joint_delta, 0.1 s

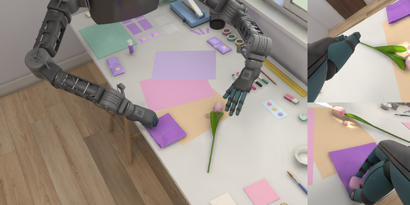R joints 67 38 -80 83 96 -48 -14, 573 -72 760, -20 17 -96, 59 81 2, 14, tips 15 27 124, 15 66 125, 7 45 63, -10 43 55. L joints 53 39 -35 73 75 -71 -44, 675 285 844, 13 2 -99, -56 82 -6, 30, tips 55 -104 74, 27 -143 97, 4 -153 102, -18 -145 98. Torso joints 302. Base. Camera 1622 -254 1953, -69 14 -71, 30 95 -11

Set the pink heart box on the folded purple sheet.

R498502500500499501498486t501510497i502490498m500500500r500500500 L500500500500500500500499t500500500i500500500m500500500r500501500 B500500500
